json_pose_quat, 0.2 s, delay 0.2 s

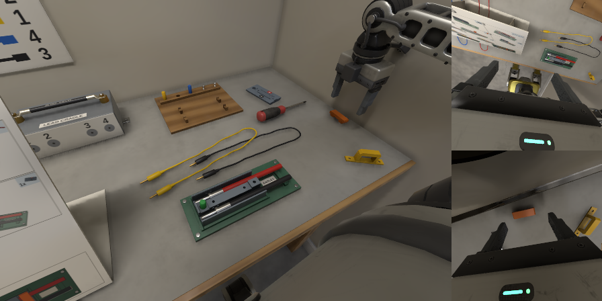R 341 -574 71, -2 -13 -99, -99 15 0, 84. L 335 69 394, 0 0 -100, 0 -100 0, 110. Base. Head -30 47. Camera 109 -40 373, 59 -34 -73, -50 -86 0
{"right": {"position": [0.341, -0.574, 0.071], "rotation": [0.050, 0.652, -0.756, 0.041], "gripper": 0.084}, "left": {"position": [0.335, 0.069, 0.394], "rotation": [0.001, 1.000, 0.001, 0.001], "gripper": 0.110}, "base": [0.000, 0.000, 0.000], "head": [-0.528, 0.822]}

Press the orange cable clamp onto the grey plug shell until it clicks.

{"right": {"position": [0.344, -0.580, 0.063], "rotation": [0.057, 0.645, -0.761, 0.048]}, "left": {"position": [0.335, 0.070, 0.394]}, "head": [-0.528, 0.821]}
